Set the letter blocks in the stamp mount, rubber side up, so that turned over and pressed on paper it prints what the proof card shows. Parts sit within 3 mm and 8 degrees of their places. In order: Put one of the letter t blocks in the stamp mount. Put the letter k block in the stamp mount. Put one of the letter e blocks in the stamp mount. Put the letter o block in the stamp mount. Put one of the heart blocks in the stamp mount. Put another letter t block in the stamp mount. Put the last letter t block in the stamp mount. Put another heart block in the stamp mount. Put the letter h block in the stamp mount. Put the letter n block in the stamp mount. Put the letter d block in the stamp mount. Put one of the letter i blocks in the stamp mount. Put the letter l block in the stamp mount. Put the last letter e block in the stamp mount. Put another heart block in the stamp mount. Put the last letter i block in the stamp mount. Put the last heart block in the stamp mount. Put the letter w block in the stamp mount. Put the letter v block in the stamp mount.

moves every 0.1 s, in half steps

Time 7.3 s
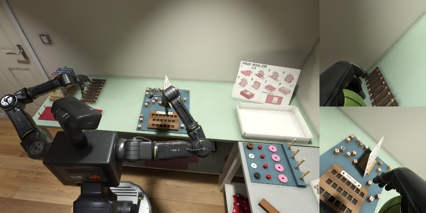C545 R503699450499600499503501600096t515488623i521606624m504606625r487607622l472604602e541694377 L369700497494598518480516403072t515512623i516394624m506456575r490460566l479461560e300667430

L454518470476476490500e481502482
L463512472479480490500e483500483
L470510476483484492500
L479508482487488496500
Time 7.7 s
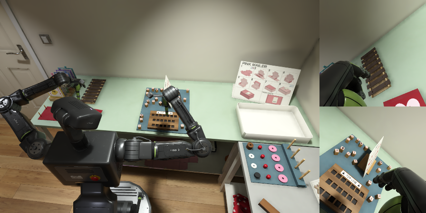C545 R503699450499600499503501600096t515488623i521606624m504606625r487607622l472604602e541694377 L362703491499600503495503400072t515512623i516394624m506456575r490460566l479461560e296668426

L486504486491492497500
L493500493
hold
hold
hold
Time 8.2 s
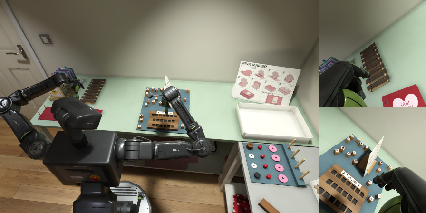C545 R503699450499600499503501600096t515488623i521606624m504606625r487607622l472604602e541694377 L361703490500600500497500400072t515512623i516394624m506456575r490460566l479461560e295668425

B501500496
B504499487
B507499476
B511498466
